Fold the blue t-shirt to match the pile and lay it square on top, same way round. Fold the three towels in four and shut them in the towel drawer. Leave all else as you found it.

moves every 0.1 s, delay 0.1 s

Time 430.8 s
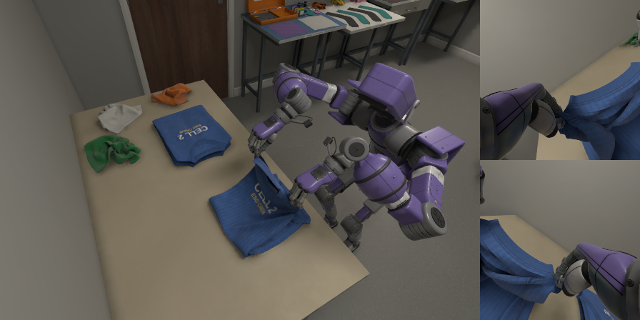C547 R519674424477597488415474455000t515547621i523555625m505554624r488550622e551652515 L545674373477597489585525546000t515454620i519441626m504442625r488449622e632672351

R511519504498500503500 L510520504498500503500
R511519504498499504500 L510520504498500503500
R510520505498499503500 L509520504498500503500
R510521505498500503500 L509520504498500503500i500526488
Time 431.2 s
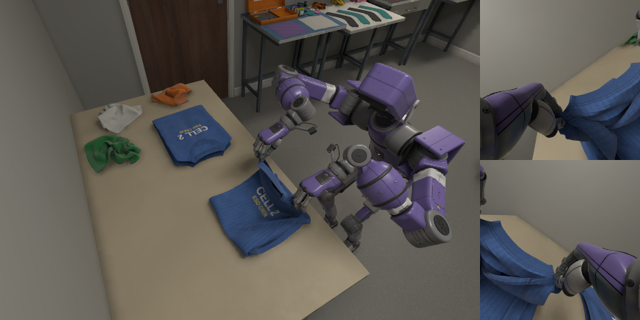C547 R524683425472595485417468455000t515547621i523555625m505554624r488550622e550656519 L550683375472595485584532545000t515454620i519441626m504442625r488449622e637677349

R510520504499500503500 L509520504498500502500e512509495
R510519504499500503500 L508520503499500502500
R510520504499500502500 L508520503499500502500
R509521504499500502500 L508521503499500502500
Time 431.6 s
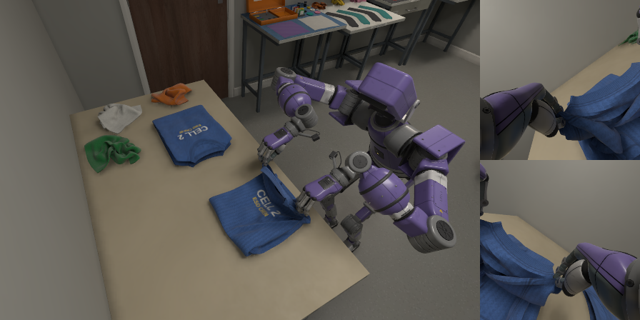C547 R528691427468593483418463456000t515547621i523555625m505554624r488550622e550660521 L553691376468593483582536544000t517454621i522442626m504443625r488449622e641682347

R508521504499500502500 L507520503499500502500
R508520504499500502500 L507520503499500502500
R507518503499500502500e499508502 L506517503499500502500
R506515502e499506501 L505515502499500502500
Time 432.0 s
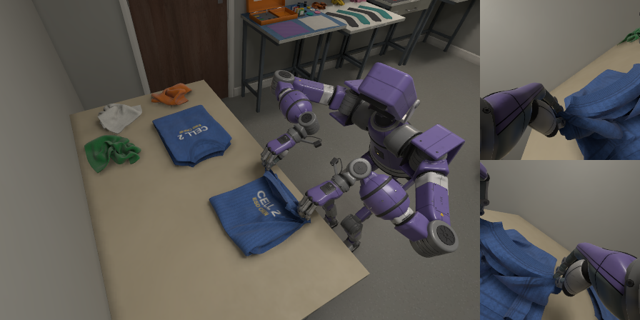C547 R531699429465592481419460456000t515547621i522555625m505554624r488550622e549665523 L556699377465592481581539543000t517454621i522442626m504443625r488449622e645687346

R504512502499500501500e500504500 L503512501
R503508501 L502508500499500501500
R502504501 L501504500
hold
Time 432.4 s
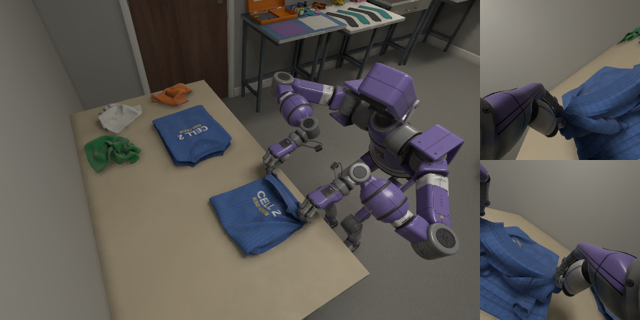C547 R533704429463591480420458457000t515547621i522555625m505554624r488550622e549667523 L558704378463591480580542543000t517454621i522442626m504443625r488449622e647690346

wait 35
Lt503473485
hold
hold
Lm501511495r500501500
Li497526488
hold
hold
hold
hold
hold
hold
hold
hold
hold
hold
hold
hold
hold
hold
hold
hold
hold
hold
hold
hold
hold
R500502500 L500501500
R501503501501500499500 L501503500501499499500
